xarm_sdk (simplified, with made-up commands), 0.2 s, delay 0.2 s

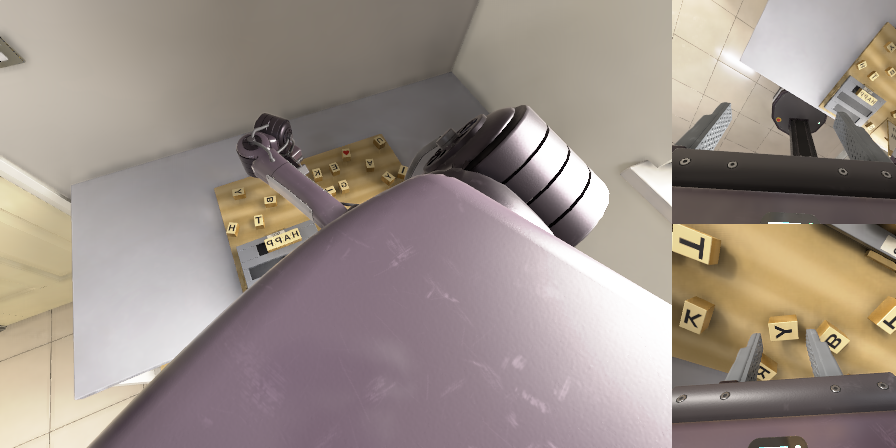R 505 -321 65, 0 0 -100, -1 100 0, 46. L 545 192 542, 0 0 -100, 0 -100 0, 110. Base. Head -50 64. Camera 96 -48 759, 28 -34 -90, -77 -64 0
right.set_servo_cartesian([505.4, -321.4, 64.8, 179.9, 0.3, -179.6])
right.set_gripper_position(355)
left.set_servo_cartesian([544.9, 191.9, 542.3, -180.0, 0.1, 0.0])
left.set_gripper_position(850)
base.move(0.0, 0.0, 0.0)
head.move(-50.3, 63.5)

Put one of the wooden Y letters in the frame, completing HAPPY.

right.set_servo_cartesian([505.2, -321.3, 39.2, 179.7, 0.1, -179.2])
right.set_gripper_position(360)
left.set_servo_cartesian([545.5, 191.8, 541.8, -180.0, 0.0, 0.0])
base.move(0.1, 0.0, 0.0)
head.move(-50.1, 63.5)
